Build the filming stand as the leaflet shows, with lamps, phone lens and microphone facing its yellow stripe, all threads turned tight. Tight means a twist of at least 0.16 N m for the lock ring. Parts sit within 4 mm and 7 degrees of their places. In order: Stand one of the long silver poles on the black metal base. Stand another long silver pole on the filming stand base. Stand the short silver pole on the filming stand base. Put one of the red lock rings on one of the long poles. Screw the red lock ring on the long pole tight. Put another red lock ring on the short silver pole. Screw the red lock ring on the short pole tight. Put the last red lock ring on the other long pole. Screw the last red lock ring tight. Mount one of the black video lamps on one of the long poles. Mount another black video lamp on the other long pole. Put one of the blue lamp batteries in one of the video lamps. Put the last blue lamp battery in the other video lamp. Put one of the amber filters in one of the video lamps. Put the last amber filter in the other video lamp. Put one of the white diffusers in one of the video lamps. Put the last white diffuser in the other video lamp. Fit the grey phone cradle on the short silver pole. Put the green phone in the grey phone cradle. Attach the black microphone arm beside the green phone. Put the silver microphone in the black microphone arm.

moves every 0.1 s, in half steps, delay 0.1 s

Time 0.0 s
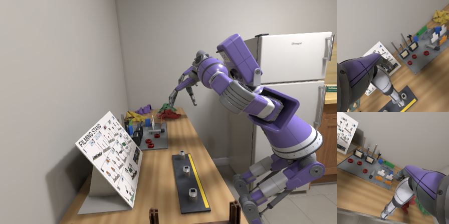C514 R535537583500600500401500514096t515488623i521606624m504606625r487607622e601533623 L517548479500600500599500486096t515512623i521394624m504394625r487393622e558530408

hold
R500496500 L500496500
R502486500e490498497 L500486500e490504505
R502472500e484490497 L502472500e484502509
R500462500e486478495 L502462500e485490511
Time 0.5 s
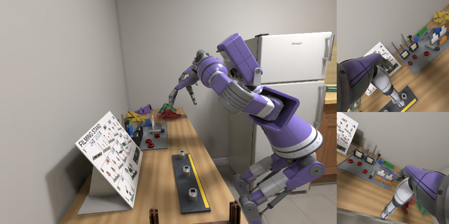C514 R535534583500600500401500514096t515488623i521606624m504606625r487607622e600533623 L517546479500600500599500486096t515512623i521394624m504394625r487393622e557530409

R500452500e484470493 L502452500500500502500e487482513
R502442500e483464489 L500442500e487476517
R500450500500500502500e488464491 L500450500e491472514
R500456500e494464494 L500456500e495470510
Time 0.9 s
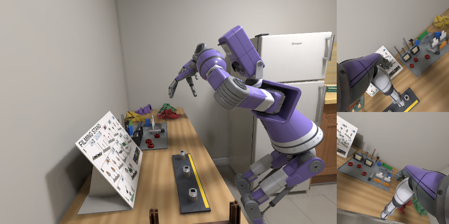C514 R535523583500600500401500514096t515488623i521606624m504606625r487607622e596527621 L517535479499600500599501487096t515512623i521394624m504394625r487393622e554527412

R500460500e496464496 L500460500e498470508
R500458500e496462496 L500458500e498470508
R500454500e496460494 L500454500e498466508
R500456498e498460496 L500456500e500468508
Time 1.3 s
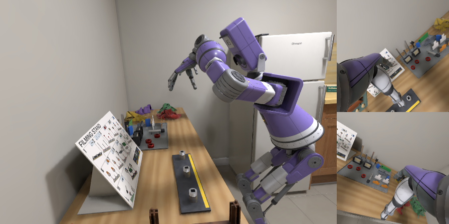C514 R535514583499600500401499514096t515488623i521606624m504606625r487607622e596519620 L517526479499600500599501486096t515512623i521394624m504394625r487393622e553520413

R500458498e498462496 L500458500e498468508
R500454500e500458496 L500454500e500466508
R500454502e500458496 L500454500e500466508
R500456500e502458496 L500456500e502466508
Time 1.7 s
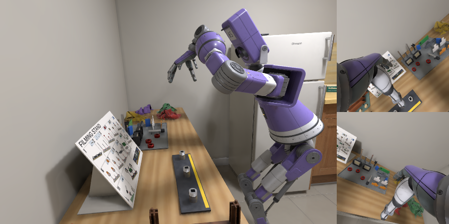C514 R535504583499600500401499514096t515488623i521606624m504606625r487607622e595511619 L517516479499600500599501486096t515512623i521394624m504394625r487393622e553513415

R500458500e504458496 L500458500e502466508
R498466500e504464496 L498468502e502476508
R498478500e506472498 L498478502e502484506
R496494500500500498500 L498494500500500498500e500498506
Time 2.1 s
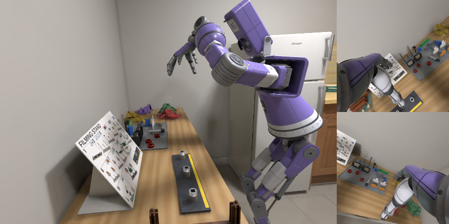C514 R535496583499600500401499514096t515488623i521606624m504606625r487607622e596502618 L517508479499600500599501486096t515512623i521394624m504394625r487393622e553506417

L498502500e496508508
hold
hold
R502496500
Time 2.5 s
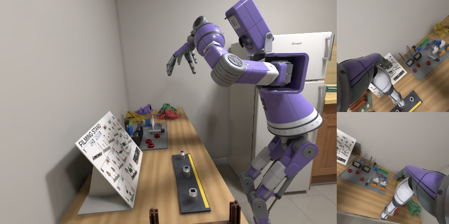C514 R535497583500600500401500514096t515488623i521606624m504606625r487607622e596500618 L517508479500600500599500486096t515512623i521394624m504394625r487393622e553507418

hold
L500500500 B501500505
B504499515
B508498529
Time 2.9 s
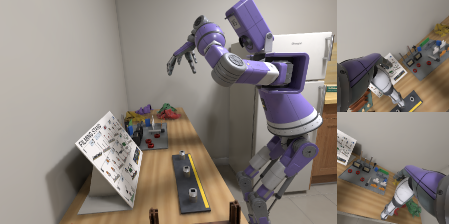C514 R534496582500600500401500513096t515488623i521606624m504606625r487607622e596500618 L517508478500600500599500487096t515512623i521394624m504394625r487393622e553507418

B512497542
B515496554
B517495564
B519495572
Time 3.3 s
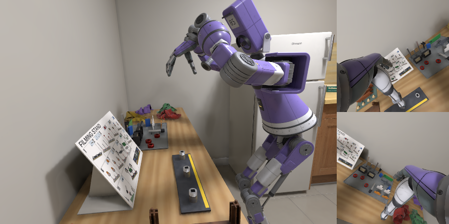C514 R519496569500600500400500500096t515488623i521606624m504606625r487607622e579500614 L516508464500600500600500501096t515512623i521394624m504394625r487393622e559507410

B521495575
B521495576
B520495574
B519496571
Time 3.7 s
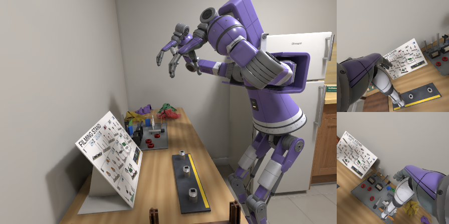C514 R499497543500600500403500478096t515488623i521606624m504606625r487607622e548500601 L519508440500600500597500523096t515512623i521394624m504394625r487393622e573507397

B517496563
B515496554
B512497543
B508498531
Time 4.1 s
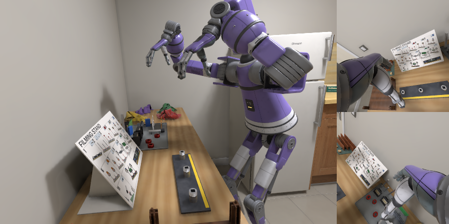C514 R487496519500600500408500460096t515488623i521606624m504606625r487607622e523500583 L525508421500600500592500540096t515512623i521394624m504394625r487393622e587507388

B504499516
hold
hold
hold
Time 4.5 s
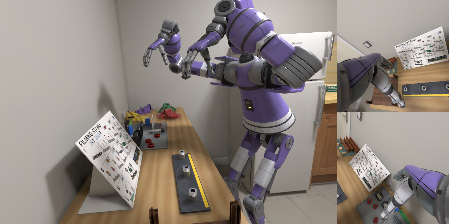C514 R485496513500600500410500457096t515488623i521606624m504606625r487607622e516500577 L527508417500600500590500544096t515512623i521394624m504394625r487393622e592507386

hold
hold
hold
Ri499500500m500493500r500499500
Ri497500500m500467494r500480501
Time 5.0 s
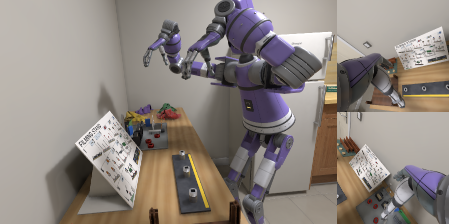C514 R485496513500600500410500457096t515488623i521606624m504606625r487607622e516500577 L527508417500600500590500544096t515512623i521394624m504394625r487393622e591507386

Ri495500500m501444473r501448487
Ri495500500m502449457r502437457
Rm501472460r502458447
Rm501492478r502486460
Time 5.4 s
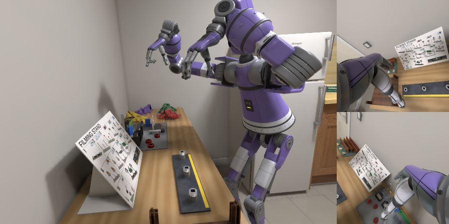C514 R485496513500600500410500457073t515488623i516605624m505547591r489545595e516500577 L527508417500600500590500544096t515512623i521394624m504394625r487393622e591507386

Rm501497492r501498486
Rm500499495r500500495
Rm500500496
hold
